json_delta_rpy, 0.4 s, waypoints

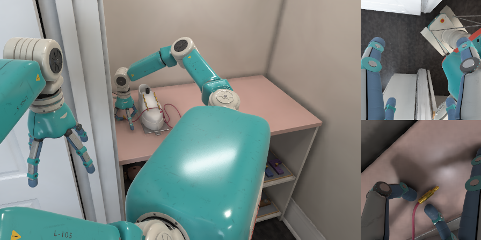R 530 -414 0, 0 0 -100, -64 -77 -1, 20, tips 0 -17 111, 94 0 111, 0 17 111, -95 0 110. L 282 190 353, -1 0 -100, 0 -100 0, 126, tips 0 73 123, 73 0 123, 0 -73 123, -73 0 123. Base. Camera -97 507 761, 30 -77 -57, -92 -39 5

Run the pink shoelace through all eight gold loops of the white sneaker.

{"right": {"position": {"x": 0.1, "y": 0.3, "z": -0.1}, "grip": 0.04, "thumb": {"thumb_x": 0.0, "thumb_y": 8.6, "thumb_z": 0.0}, "index": {"index_x": 2.6, "index_y": 0.0, "index_z": -2.6}, "middle": {"middle_x": 0.0, "middle_y": -8.0, "middle_z": 0.2}, "ring": {"ring_x": -1.3, "ring_y": 0.0, "ring_z": -0.9}}, "left": {"position": {"x": 0.0, "y": 0.1, "z": 0.1}}, "base": {"forward": -0.3, "left": 0.0, "turn_left": 0.0}}
